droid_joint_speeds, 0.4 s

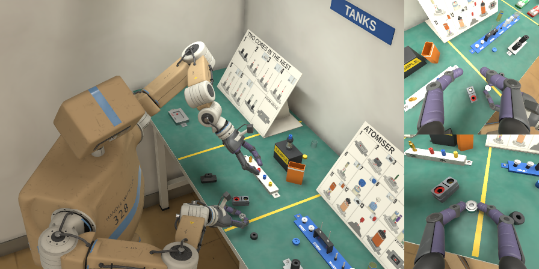R joints 87 -3 -103 96 -30 -47 -153, 432 154 13, 56 61 -56, 74 -67 0, 20, tips 0 -19 146, 0 18 146. L joints 132 45 -103 133 -73 -15 -93, 465 235 172, 70 -12 -71, -7 -99 10, 33, tips 0 25 146, 0 -24 147. Torso joints 365. Base. Camera 540 -931 1227, -17 76 -62, 98 21 -1

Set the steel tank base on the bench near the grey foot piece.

[0.03, 0.04, 0.03, 0.08, 0.01, -0.04, 0.01, 0.72, 0.000, -0.024, 0.001, 0.000, 0.027, 0.001, 0.19, 0.23, -0.21, -0.31, 0.03, 0.57, 1.13, 0.89, 0.000, -0.013, -0.003, 0.000, 0.015, -0.003, 0.001, 0.000, 0.000, 0.000]
